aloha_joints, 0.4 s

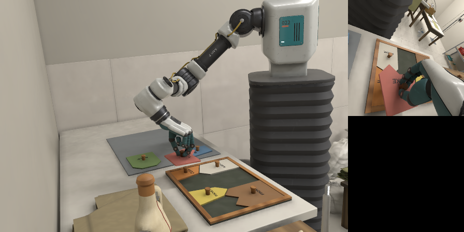R joints 9 47 90 84 -101 -89, 356 -397 101, 0 0 -100, -11 99 0, 8, tips 16 33 124, 24 56 125, 7 55 125, -10 42 60, -21 40 55. Torso joints 434. Base. Camera 1309 -181 483, -94 -23 -25, -22 97 -8
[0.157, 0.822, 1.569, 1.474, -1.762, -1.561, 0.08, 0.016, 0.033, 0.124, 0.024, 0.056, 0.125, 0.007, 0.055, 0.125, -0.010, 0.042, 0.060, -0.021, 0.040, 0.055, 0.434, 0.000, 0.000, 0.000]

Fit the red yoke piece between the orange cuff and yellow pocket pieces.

[0.206, 0.750, 1.553, 1.441, -1.755, -1.485, 0.00, 0.016, 0.037, 0.123, 0.023, 0.053, 0.124, 0.006, 0.052, 0.124, -0.010, 0.041, 0.061, -0.021, 0.040, 0.054, 0.434, 0.000, 0.000, 0.000]
